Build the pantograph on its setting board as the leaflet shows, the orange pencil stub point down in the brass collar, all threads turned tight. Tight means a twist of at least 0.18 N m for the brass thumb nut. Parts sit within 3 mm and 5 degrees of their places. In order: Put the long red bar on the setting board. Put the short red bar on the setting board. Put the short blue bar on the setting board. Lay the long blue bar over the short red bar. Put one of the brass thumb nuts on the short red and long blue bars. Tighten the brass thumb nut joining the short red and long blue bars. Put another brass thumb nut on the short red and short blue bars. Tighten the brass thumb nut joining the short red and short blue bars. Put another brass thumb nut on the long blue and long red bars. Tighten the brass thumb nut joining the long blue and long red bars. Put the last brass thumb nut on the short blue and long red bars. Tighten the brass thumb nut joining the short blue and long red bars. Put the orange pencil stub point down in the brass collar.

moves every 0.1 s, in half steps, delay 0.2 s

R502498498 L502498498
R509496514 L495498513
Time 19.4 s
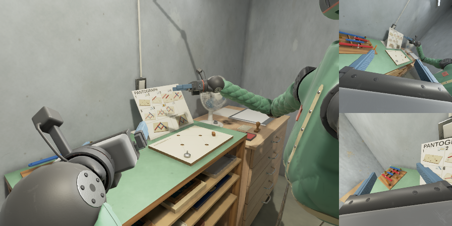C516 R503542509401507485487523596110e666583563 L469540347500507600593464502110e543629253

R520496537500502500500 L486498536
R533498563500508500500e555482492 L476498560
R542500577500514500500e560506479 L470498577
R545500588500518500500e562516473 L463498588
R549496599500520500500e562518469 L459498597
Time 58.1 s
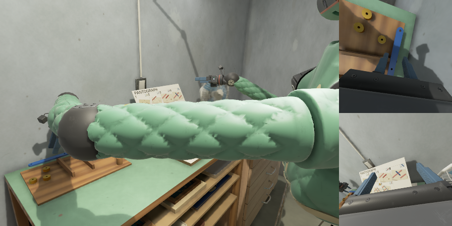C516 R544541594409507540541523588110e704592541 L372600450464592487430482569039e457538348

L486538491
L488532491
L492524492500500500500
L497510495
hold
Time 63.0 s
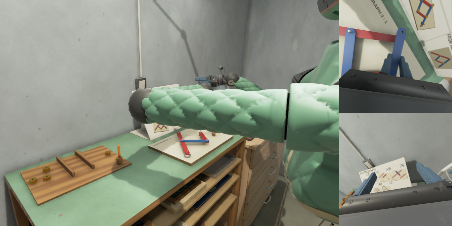C516 R545541594409507540541523588110e704592541 L525599526466593516500483599021e479539406

L500510498
hold
L501500496
hold
hold
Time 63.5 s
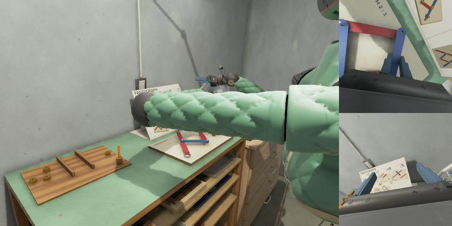C516 R544541594409507540541523588110e704592541 L526604526466593517500482598021e481542408

hold
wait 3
L500500498498498500500
L500502498
L500504498
L500504498
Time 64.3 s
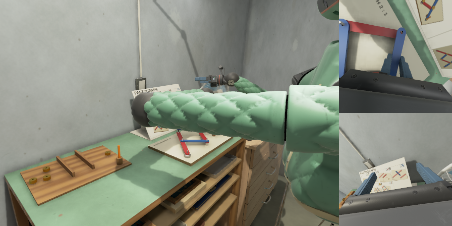C516 R545541594409507540541523588110e704592541 L526604526466593515500483599021e481542408

L501504496
L501504496
L501506496
L502508498
L502510498
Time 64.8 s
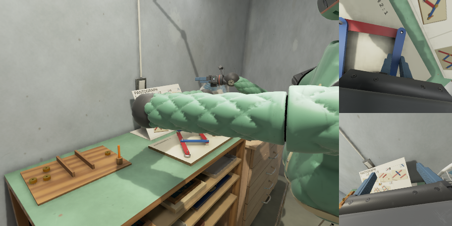C516 R544541594409507540541523588110e704592541 L526606526466593515499483599021e481543409

L502510498
L501506496
L501502496
hold
hold
